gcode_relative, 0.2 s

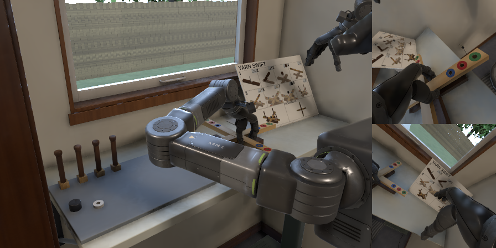R 439 -311 1183, 0 0 -100, 100 8 0, 96, tips 15 -12 123, 21 106 124, 4 106 125, -13 107 122, -28 104 102. L 483 -9 948, 5 0 -100, -8 100 0, 26, tips 14 -34 124, 23 -75 125, 6 -75 125, -10 -43 56, -22 -42 51. Base. Camera -246 672 1406, 79 -48 -37, -52 -85 -1

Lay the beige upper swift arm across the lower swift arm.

T2 G91 G1 X0.0 Y0.0 Z0.0 A0.0 B0.0 C0.0 S13.4
T2 M100 (thumb) -1.4 23.6 9.5
T2 M100 (index) 0.6 -11.9 2.4
T2 M100 (middle) 0.2 -13.0 3.9
